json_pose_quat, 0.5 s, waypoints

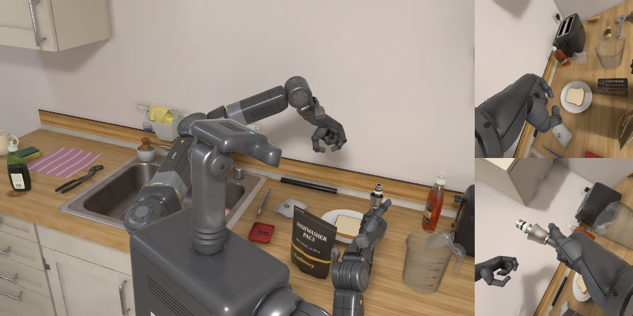R 518 -42 243, 54 80 26, 82 -57 6, 0, tips 64 96 78, 23 43 57, 5 43 52, -12 41 46, -28 38 49. L 590 125 323, 3 0 -100, -88 47 -3, 9, tips 17 -30 107, 18 -64 108, 6 -44 74, -10 -40 66, -22 -39 59. Base. Camera -418 -475 865, 64 62 -45, 70 -71 2
{"right": {"position": [0.518, -0.042, 0.243], "rotation": [0.350, -0.529, -0.301, -0.712], "gripper": 0.000, "thumb": [0.064, 0.096, 0.078], "index": [0.023, 0.043, 0.057], "middle": [0.005, 0.043, 0.052], "ring": [-0.012, 0.041, 0.046], "little": [-0.028, 0.038, 0.049]}, "left": {"position": [0.590, 0.125, 0.323], "rotation": [0.011, -0.516, 0.856, -0.008], "gripper": 0.009, "thumb": [0.017, -0.030, 0.107], "index": [0.018, -0.064, 0.108], "middle": [0.006, -0.044, 0.074], "ring": [-0.010, -0.040, 0.066], "little": [-0.022, -0.039, 0.059]}, "base": [0.000, 0.000, 0.000]}

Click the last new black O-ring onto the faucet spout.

{"right": {"rotation": [0.350, -0.532, -0.301, -0.710], "thumb": [0.065, 0.095, 0.079], "index": [0.023, 0.045, 0.056], "middle": [0.005, 0.045, 0.052], "ring": [-0.012, 0.043, 0.046], "little": [-0.028, 0.040, 0.048]}, "left": {"position": [0.623, 0.206, 0.237], "rotation": [0.011, -0.590, 0.808, -0.004], "little": [-0.021, -0.039, 0.059]}}
